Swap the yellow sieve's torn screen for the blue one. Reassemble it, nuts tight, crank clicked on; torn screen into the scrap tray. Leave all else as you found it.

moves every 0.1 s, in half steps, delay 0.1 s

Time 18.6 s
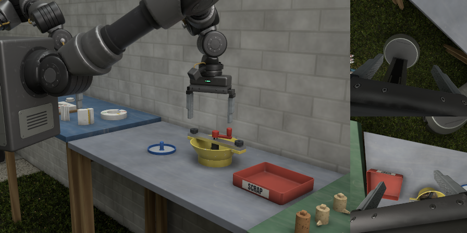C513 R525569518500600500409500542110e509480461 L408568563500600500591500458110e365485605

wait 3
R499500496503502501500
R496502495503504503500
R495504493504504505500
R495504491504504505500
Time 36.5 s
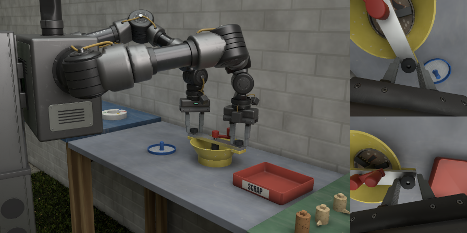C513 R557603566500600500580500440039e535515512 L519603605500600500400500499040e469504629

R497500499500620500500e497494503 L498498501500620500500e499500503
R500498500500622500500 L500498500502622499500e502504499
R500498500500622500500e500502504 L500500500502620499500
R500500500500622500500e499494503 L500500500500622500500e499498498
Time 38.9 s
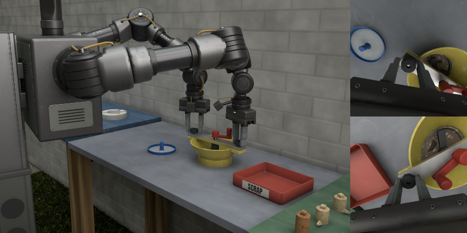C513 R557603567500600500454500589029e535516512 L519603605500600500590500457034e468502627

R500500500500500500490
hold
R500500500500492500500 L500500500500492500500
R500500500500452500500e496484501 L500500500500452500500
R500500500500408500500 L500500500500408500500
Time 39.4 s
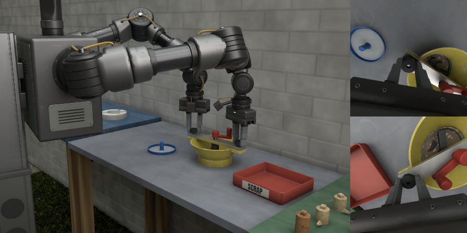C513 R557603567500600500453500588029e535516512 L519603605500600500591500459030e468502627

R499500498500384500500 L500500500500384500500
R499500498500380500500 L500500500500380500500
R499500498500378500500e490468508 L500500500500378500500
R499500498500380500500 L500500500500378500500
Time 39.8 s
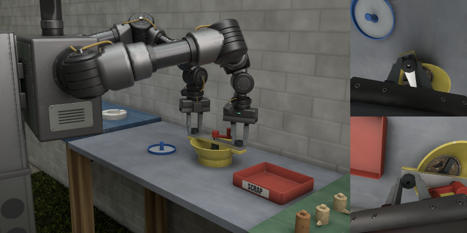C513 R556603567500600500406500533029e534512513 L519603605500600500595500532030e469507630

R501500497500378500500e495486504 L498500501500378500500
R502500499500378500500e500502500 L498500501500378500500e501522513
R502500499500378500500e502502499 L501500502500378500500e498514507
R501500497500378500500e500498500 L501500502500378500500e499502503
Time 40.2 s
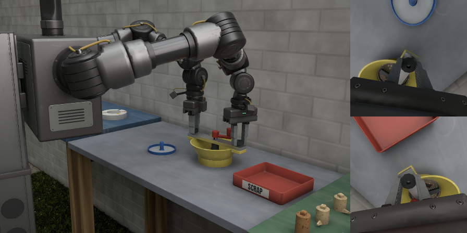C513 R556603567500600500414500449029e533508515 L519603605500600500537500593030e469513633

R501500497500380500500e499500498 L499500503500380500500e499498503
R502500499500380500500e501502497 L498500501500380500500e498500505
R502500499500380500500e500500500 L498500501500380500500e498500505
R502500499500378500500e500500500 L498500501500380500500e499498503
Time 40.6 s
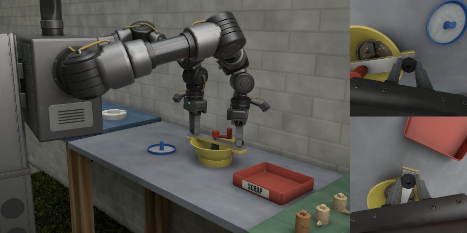C513 R556603567500600500483500401029e533508515 L519603605500600500453500588030e469514633

R499500498500378500500e501502497 L499500503500378500500e499498503
R500500500500380500500e501502497 L501498502500380500500e499498503
R500500500500380500500e500500500 L501498502500380500500e499500503
R500500500500378500500e500502500 L500498500500378500500e499498503
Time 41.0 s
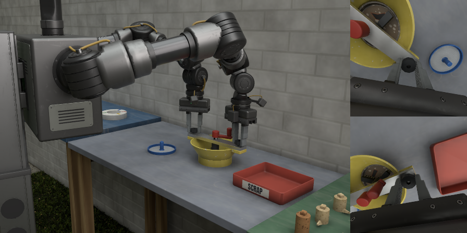C513 R556603567500600500565500424029e533508514 L519603605500600500402500521030e469513634

R500500500500378500500 L500498500500378500500e497496503
R500500500500380500500e498496501 L500498500500380500500e499500503
R498500501500380500500e502504499 L500498500500380500500e498498501
R498498501500378500500e502504499 L500498500500378500500e500500500
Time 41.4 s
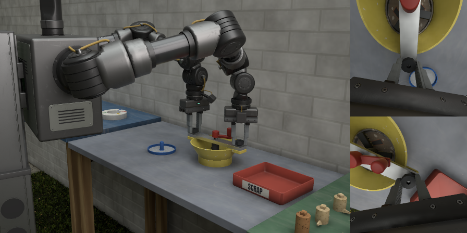C513 R557603567500600500600500500029e532507515 L519603605500600500421500439030e469514634

R498498501500378500500e501500502 L500498500500378500500e500500500
R498498501500378500500 L500498500500380500500e500500500
R498498501500378500500 L500498500500380500500e500502500
R498498501500388500500 L498498501500386500500
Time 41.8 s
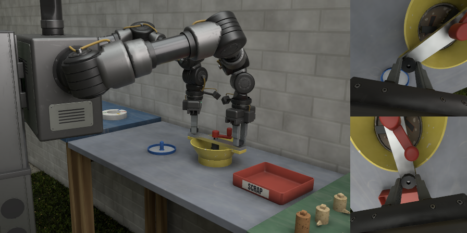C513 R557603567500600500564500577029e532507515 L519603605500600500496500400030e469514634

R498500501500428500500 L497498499500426500500
R500500500500472500500 L500500500500472500500
L500500500
hold
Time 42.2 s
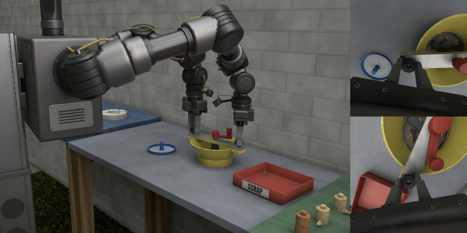C513 R557603567500600500515500599029e531504516 L519603605500600500548500412030e469516635

R500500500500500500510 L500500500500500500510
hold
hold
hold
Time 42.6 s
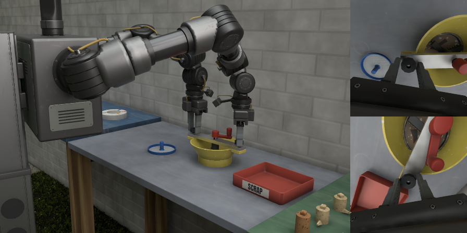C513 R557603567500600500515500599039e531504516 L519603606500600500549500413040e469516635

R500498500500510500500 L499498498500510500500
R500498500500550500500 L499498498500550500500
R500500500500592500500 L500500500500592500500e499474492
R499500498500616500500 L500500500500614500500
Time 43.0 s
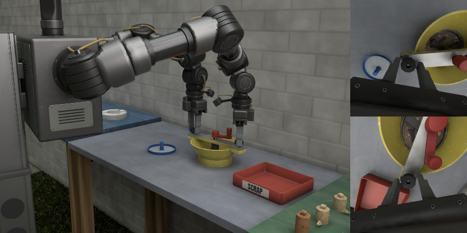C513 R557603567500600500529500596039e531504516 L519603605500600500536500407040e469515634

R499500498500620500500 L500500500500620500500
R500500500500620500500 L499500498500620500500e497468486
R500500500500620500500 L498498501500622500500
R500498500500620500500 L498498501500620500500
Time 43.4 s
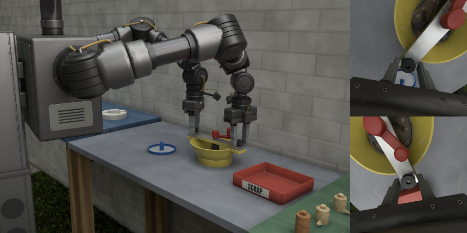C513 R557603567500600500591500542039e534510514 L519603605500600500454500411040e469509632

R498500501500620500500 L500500500500620500500
R500500500500620500500e502508499 L502500499500618500500
R500500500500620500500e499496503 L500500500500620500500e499488492
R500498500500620500500e499498503 L498498501499620498500e499498503
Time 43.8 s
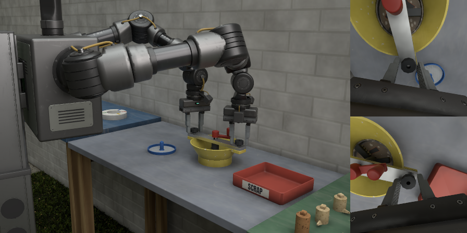C513 R557603567500600500590500457039e535514512 L519603605500600500403500478040e468503628

R498500501500620500500e499500503 L498500501499622498500e501504504
R500500500500622500500e499498503 L500500500500622500500e501502502
R500500500500622500500e499500503 L500500500500622500500e501498497
R499500498500620500500e499500503 L500500500500620500500e499498498
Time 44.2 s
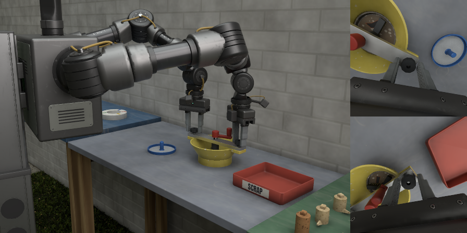C513 R557603567500600500526500404039e535514513 L519603606500600500420500560040e468503629

R497500499500620500500 L500500500500620500500e500502500
R498498501500620500500e500500500 L499500498500620500500e501502502
R500500500500622500500e499496503 L500500500499622498500e500498500
R500500500500620500500e499498503 L500500500499620498500e498496501
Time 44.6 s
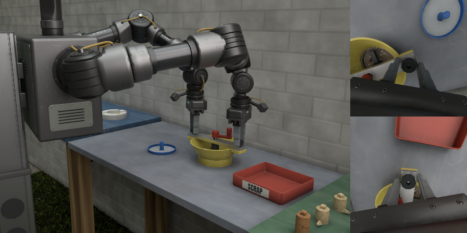C513 R556603567500600500443500418039e535514512 L519603605499600500495500600040e469503628

R500500500500620500500e500500500 L498498501500620500500e500500500
R500498500500622500500e500504500 L500498500500622500500e501504502
R500498500500622500500e500502500 L500500500500622500500e500502500
R500500500501622502500e500498500 L500500500500622500500e499498498
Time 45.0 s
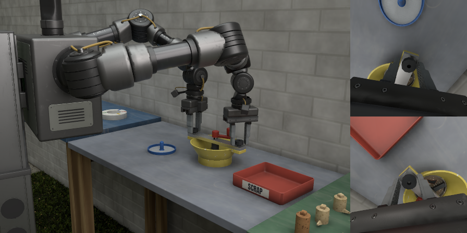C513 R557603567500600500401500490039e535514513 L519603605500600500573500569040e468503628

R500500500500620500500e500498500 L500500500500620500500e500498500
R498500501500622500500e500500500 L500500500500622500500
R498500501500614500500 L500500500500614500500
R500500500500574500500 L499498498500574500500
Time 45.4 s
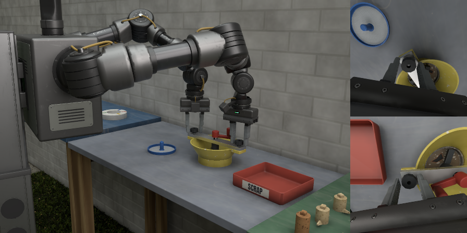C513 R557603567500600500428500570039e535514513 L519603606500600500599500489040e468502627

hold
R499500498500504500500
hold
hold
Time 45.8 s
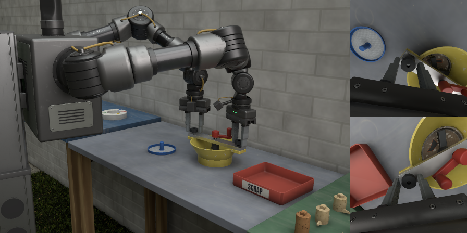C513 R557603567500600500455500589039e535516512 L519603605500600500591500458040e468500626

R500500500500500500483 L500500500500500500482
hold
hold
hold
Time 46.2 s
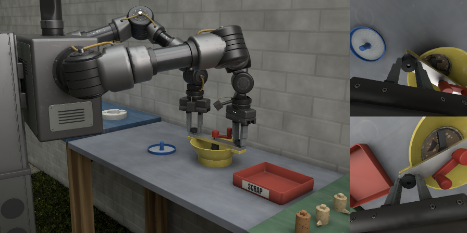C513 R557603567500600500455500589030e535516512 L519603605500600500591500458030e468500626

R500500500500492500500 L498500501500492500500
R500500500500452500500e496484506 L498500501500452500500
R500500500500406500490 L498500501500408500500
R500500500500382500500 L501500502500384500500
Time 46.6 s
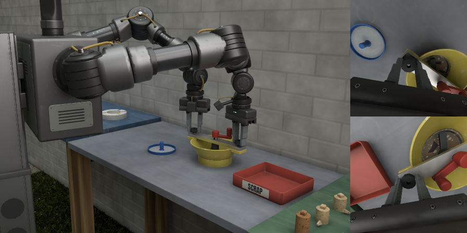C513 R557603567500600500436500577029e535513513 L519603605500600500598500479030e468502627

R500500500500378500500e491472505 L501500502500378500500
R499500498500380500500 L499500503500378500500
R499500498500380500500e494482507 L499500503500380500500
R501500497500378500500e498494501 L498500501500378500500
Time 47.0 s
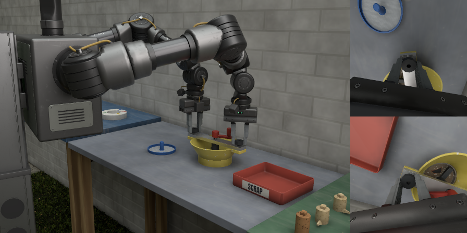C513 R556603567500600500401500512029e533509514 L519603605500600500586500551030e469507631

R501500497500380500500 L498500501500378500500
R501500497500380500500e500500500 L498500501500378500500e502522510
R501500497500380500500 L499500503500380500500e501510504
R502500499500380500500e500500500 L499500503500382500500e501502502
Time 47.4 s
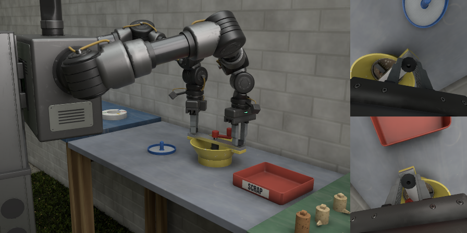C513 R556603567500600500427500431029e533508515 L519603605500600500515500599030e469513633

R502500499500380500500e501506497 L498500501500380500500e501502502
R502500499500378500500e503506497 L500500500500378500500e500500500
R502500499500380500500e500500500 L500500500500380500500e500500500
R502500499500380500500e499500498 L500500500500380500500e500500500
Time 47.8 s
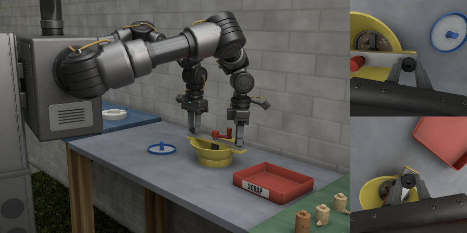C513 R556603567500600500505500400029e533508515 L519603605500600500435500576030e469513634

R502500499500380500500e501502497 L500500500498380501500e500498500
R502500499500378500500e499500498 L500500500498378501500e501500502
R500500500500378500500e500498500 L500500500500378500500e500502500
R500500500500378500500e501502497 L500500500500378500500e500500500
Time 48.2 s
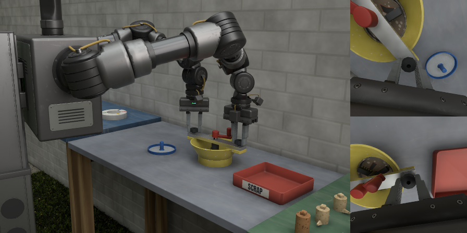C513 R557603567500600500580500439029e533508515 L519603605500600500400500499030e469513634

R500500500500380500500e501500497 L500500500498380501500e500500500
R500500500500378500500e500498500 L500500500500378500500e500502500
R500500500500380500500e500500500 L502500499500380500500e498498501
R498500501500378500500 L502500499498378501500e500502500
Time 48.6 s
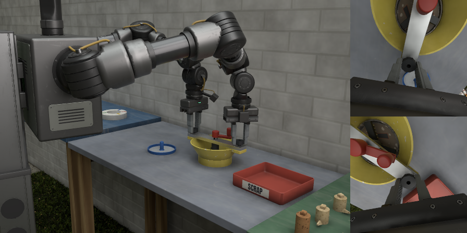C513 R557602567500600500598500521029e533508514 L519603605500600500436500423030e469513634

R498500501500380500500 L500500500500380500500e500500500
R498500501500380500500 L500500500500380500500
R498500501500386500500 L500500500500386500500
R498500501500428500500 L500500500500428500500
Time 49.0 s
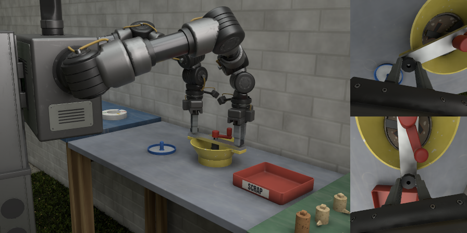C513 R557602567500600500546500589029e531504516 L519603605500600500518500402030e469514634

R500500500500470500500 L500500500
hold
L500500500499500498500
hold
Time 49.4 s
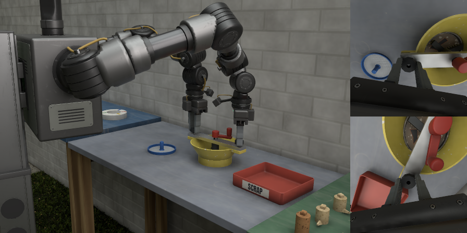C513 R557602567500600500515500599029e530502517 L519602605500600500548500412030e469516635

hold
R500500500500500500510 L500500500500500500510
Le499492498
hold
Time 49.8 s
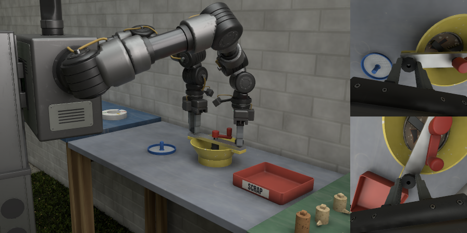C513 R557602567500600500515500599037e530502517 L519603605500600500548500412035e469516635

hold
R498498501500508500500 L500500500500506500500
R500498500500544500500 L500500500500544500500
R500500500500584500500 L500498500500584500500
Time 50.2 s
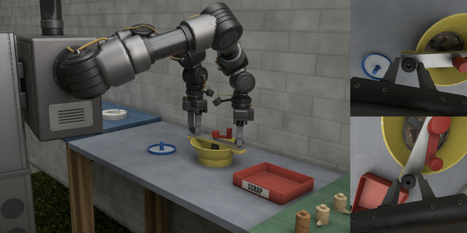C513 R556602567500600500520500598039e530502517 L519603605500600500544500410040e469515634

R499502498500604500500 L500498500500604500500
R499500498500608500500 L499500498500608500500e497474493
R500500500500608500500 L500500500500608500500
R498500501500608500500 L500500500500608500500
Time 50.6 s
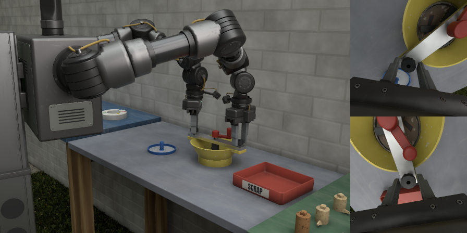C513 R557602567500600500581500559039e532507515 L519603605500600500472500404040e469511633

R500500500500610500500 L500498500500608500500e497470486
R502500499500608500500 L500500500500608500500
R500500500500608500500 L500498500500608500500
R498500501500608500500e503510501 L499500498500608500500
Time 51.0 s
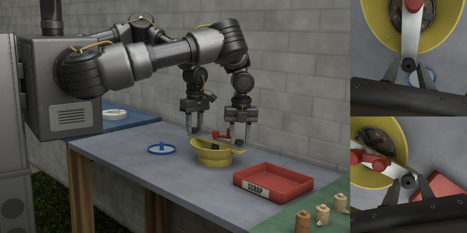C513 R557602567500600500599500485039e534512513 L519603605500600500412500452040e468506630

R498500501500610500500 L498500501500610500500e499484492
R500498500500610500500e499500503 L498500501500610500500e498496501
R500500500500610500500 L500500500500610500500
R500498500500610500500e499498503 L500500500500610500500e500500500
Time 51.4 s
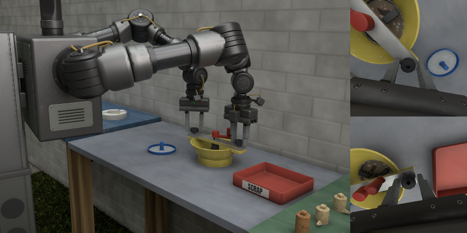C513 R557602567500600500559500419039e535514512 L519603605500600500404500528040e468503628

R499500498500610500500e499494503 L500498500500610500500e500506506
R500498500500600500500 L500500500500602500500
R498500501500566500500e500502504 L500500500500566500500
hold
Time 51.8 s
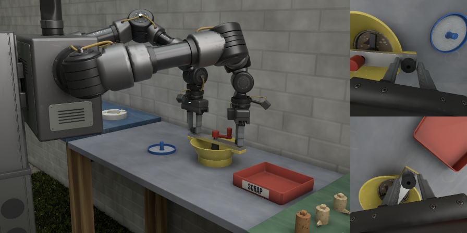C513 R557602567500600500489500401039e535514512 L519603606500600500448500585040e468503628

R500500500500504500500
L498500501500500500500
hold
R500500500500500500483 L500500500500500500482
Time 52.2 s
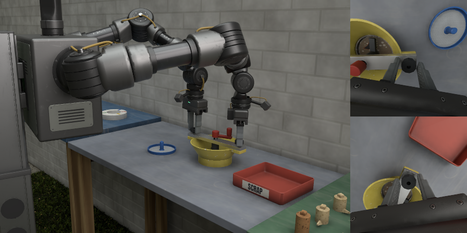C513 R557602567500600500484500401039e535514513 L519603605500600500452500588040e468502628

hold
hold
hold
hold
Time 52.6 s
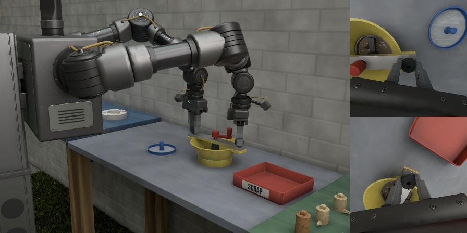C513 R557603567500600500484500401029e535514513 L519603605500600500452500588030e468502628

hold
R498498501500490500500 L500500500499492498500
R498498501500450500490 L500500500499452498500
R498498501500406500500 L500500500500406500500
R500498500500382500500 L500500500500382500490
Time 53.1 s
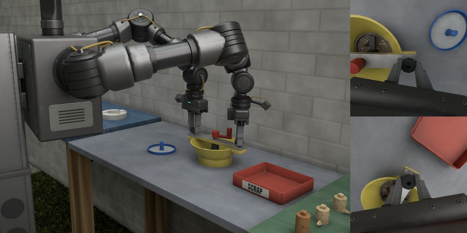C513 R557603567500600500498500400029e534513513 L519602605500600500441500580030e468503628

R500498500500376500500 L500500500499376498500e501528519
R500498500500378500500 L500500500500378500500
R499498498500378500500e495484504 L500500500500378500500
R499498498500378500500e499496498 L501500502500376500500
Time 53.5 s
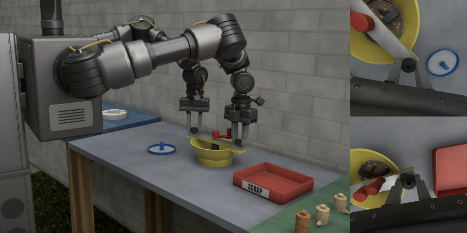C513 R557602567500600500575500433029e533508514 L519602605500600500400500508030e469509632

R499498498500378500500e501502497 L499500503500376500500e499514509
R499498498500378500500e500498500 L498498501500378500500e498504505
R501496497500378500500e499496498 L498496501500378500500e499498503
R501494497500376500500e499494498 L498496501500376500500e498494501
